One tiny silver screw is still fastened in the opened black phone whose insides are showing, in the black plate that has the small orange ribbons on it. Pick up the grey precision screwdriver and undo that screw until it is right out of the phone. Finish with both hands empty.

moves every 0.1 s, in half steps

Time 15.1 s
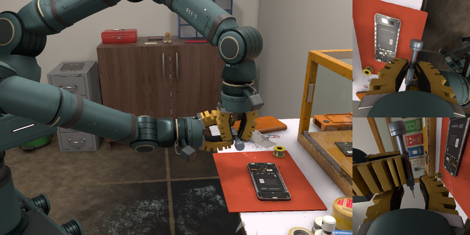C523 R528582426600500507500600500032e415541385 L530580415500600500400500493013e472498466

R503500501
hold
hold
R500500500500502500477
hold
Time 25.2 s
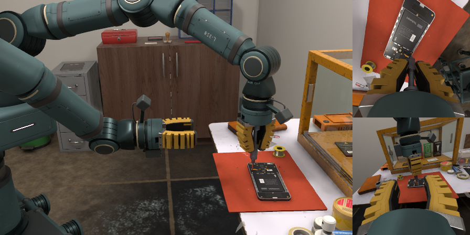C523 R505582423600500507507501400046e413522380 L543592424500600500408500460009e477513467

L502502499501384502500e492492479
L501502502500382500500
L500502500500380500500
L501502502500384500500
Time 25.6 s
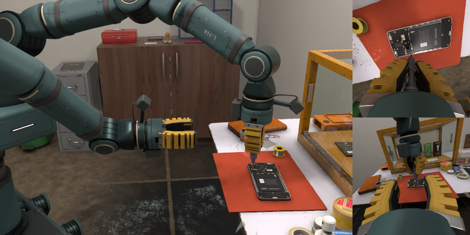C523 R505582423600500507507501400046e413522380 L543592424500600499471500404009e476511463

L500502500501386502500
L500502500500388500500
L500502500500386500500
L500502500500388500500e500500496
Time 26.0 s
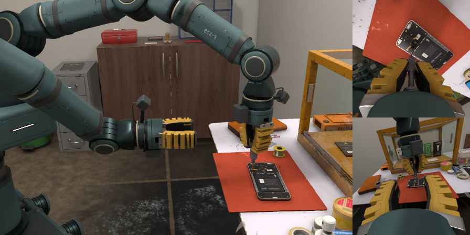C523 R505582423600500507507501400046e413522380 L543591424500600499551499414009e475509461

L500502500501388502500
L500502500500390500500e503502501
L500502500500386500500
L500502500500386500500e500500500
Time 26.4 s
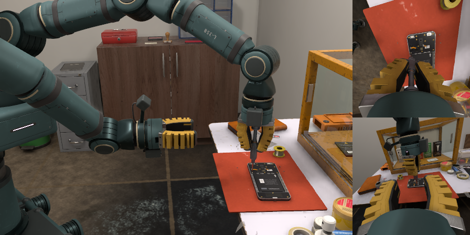C523 R505582423600500507507501400046e413521380 L543591424500600500597500477009e475509460

L500502500500386500500
L500502500500384500500
L500502500500398500500e499500498
L500502500500420500500e504504509
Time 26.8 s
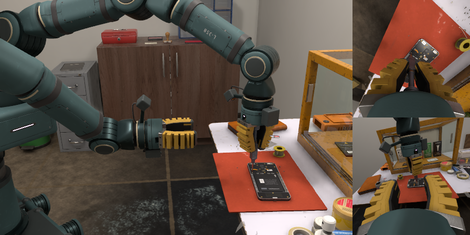C523 R505582423600500507507501400046e413522380 L543591424500600500586500551009e474509459

L500500500500456500500e506506515
L500494500500490500500
L500494500500538500500e507506523
L503494501500584500500e512516532
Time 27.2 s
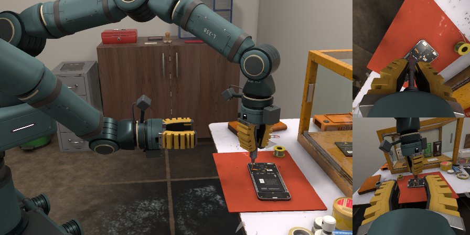C523 R505582423600500507507501400046e413522380 L543591424500600500589500546009e475510463

L503498501500612500500
L502498499500620500500
L499498498500620500500
L500500500500620500500
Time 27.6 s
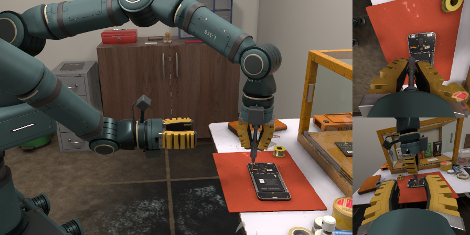C523 R505582423600500507507501400046e413522380 L543590424500600500592500461009e477513468

L500500500500620500500
L500500500500618500500
L500500500500620500500
L500500500500620500500
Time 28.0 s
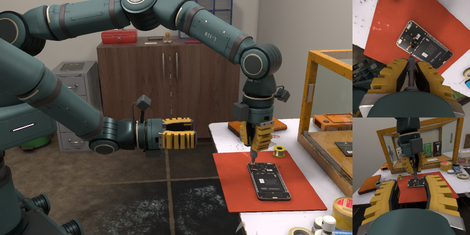C523 R505582423600500507507501400046e413522380 L543591424500600500530500405009e478515470

L500500500500622500500
L500500500500620500500
L500500500500620500500
L499500498500620500500
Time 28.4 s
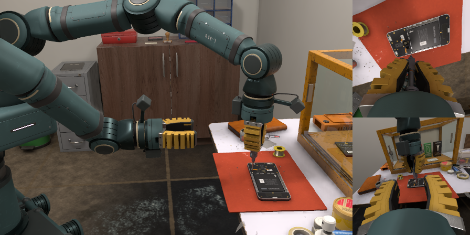C523 R505582423600500507507501400046e413521380 L543590424500600500446500416009e479518472

L500500500500618500500
L500500500500620500500
L500500500500620500500
L500500500500622500500
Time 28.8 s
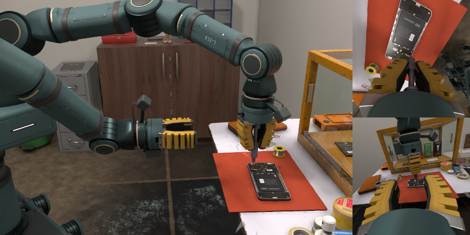C523 R505582423600500507507501400046e413521380 L543590424500600500401500487009e479520474

L498500501500618500500
L498500501500622500500
L500500500500622500500
L500500500500620500500
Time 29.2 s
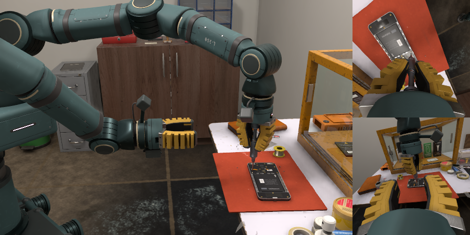C523 R505582423600500507507501400046e413521380 L543590424500600500427500568009e479522476

L500500500500622500500
L500500500500620500500
L500500500500620500500
L500500500500618500500
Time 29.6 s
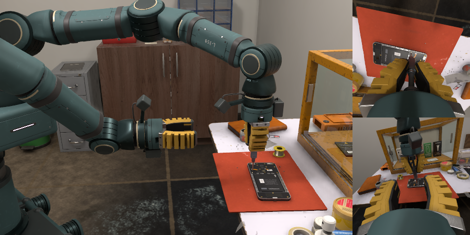C523 R505582423600500507507501400046e413522380 L543591424500600500504500600009e480524477

L500500500500604500500
L500500500500582500500
L500500500500552500500
hold
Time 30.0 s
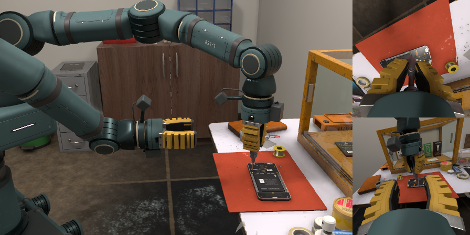C523 R505582423600500507507501400046e413522380 L543590424500600500553500585008e480526478

hold
L500500500
L500506500
L500510500500498500500
L500508500500484500500
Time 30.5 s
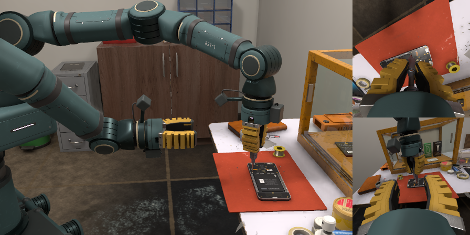C523 R505582423600500507507501400046e413522380 L543592424500600500553500585009e480526477

L500502500500464500500
L500502500500430500500
L499502498500398500500
L499502498500382500500
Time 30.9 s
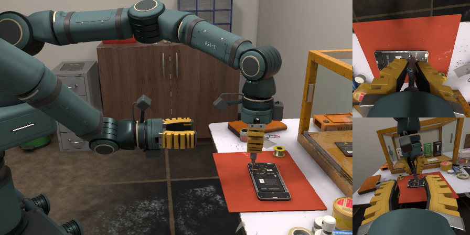C523 R505582423600500507507501400046e413522380 L543591424500600500508500600009e480525477

L499502498500382500500
L500502500501380502500
L500502500501380502500
L502502499500380500500
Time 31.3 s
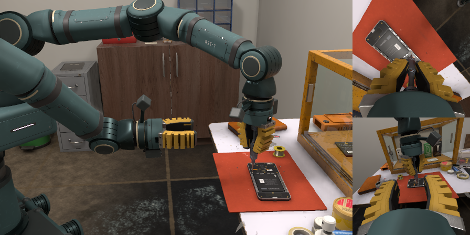C523 R505582423600500507507501400046e413522380 L543592423500600500430500571009e480524475

L502502499500382500500
L501502502500380500500e497486493
L500502500500380500500
L500502500500382500500
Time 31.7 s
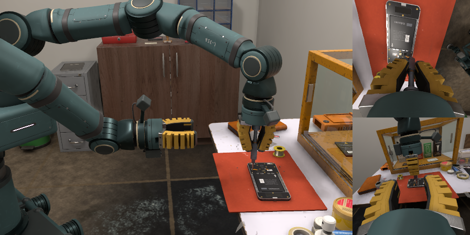C523 R505582423600500507507501400046e413522380 L543591423500600500400500493009e479521474

L503502501500382500500
L501502502500384500500
L500502500500382500500
L500502500500382500500
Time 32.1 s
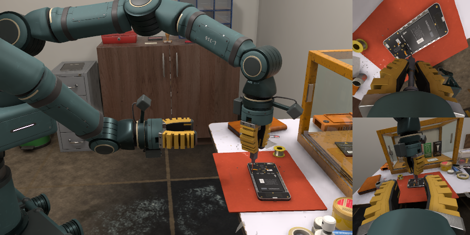C523 R505582423600500507507501400046e413522380 L543591424500600500440500420009e479519473

L500502500500380500500
L501502502500380500500
L500502500500382500500
L500502500500384500500
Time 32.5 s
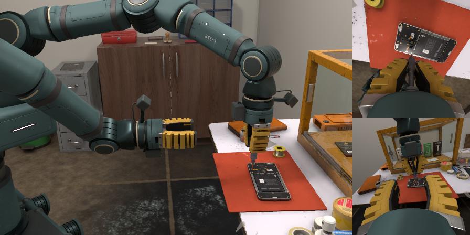C523 R505582423600500507507501400046e413522380 L543591424500600500521500402009e478517471

L500502500500380500500
L500502500501380502500
L500502500501382502500
L500502500500380500500
